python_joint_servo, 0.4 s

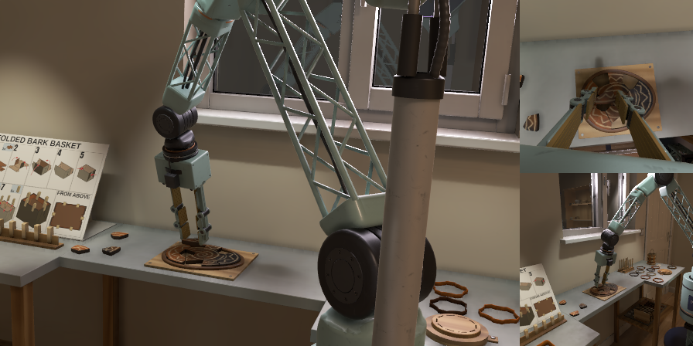R joints 38 35 110 -31 30 90, 580 -539 74, -4 -29 -95, -98 21 -2, 49. Torso joints 17. Base. Camera -63 946 586, 29 -93 -21, -95 -31 5
arm.servo_j([0.662, 0.603, 1.919, -0.535, 0.529, 1.577])
arm.gripper.move(0.049)
torso.move(0.017)
base.move(0.000, 0.000, 0.000)

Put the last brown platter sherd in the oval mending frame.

arm.servo_j([0.613, 0.554, 2.085, -0.618, 0.443, 1.627])
arm.gripper.move(0.045)
